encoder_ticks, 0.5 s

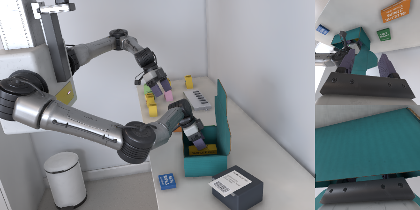R joints 63 6 -82 75 -142 79 -107, 600 43 51, 44 -1 -90, 3 100 0, 57. L joints 99 62 -105 131 69 -57 40, 459 216 232, 41 -29 -87, 57 82 0, 62. Torso joints 347. Base. Camera 494 -984 657, -5 92 -38, 100 1 -10
2762,2120,1111,2904,434,2943,826,57,3177,2758,848,3538,2837,1395,2502,62,347,0,0,2048

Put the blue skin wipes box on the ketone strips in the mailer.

2806,2197,1144,3100,478,3057,853,65,3176,2757,848,3539,2837,1395,2504,62,347,0,0,2048
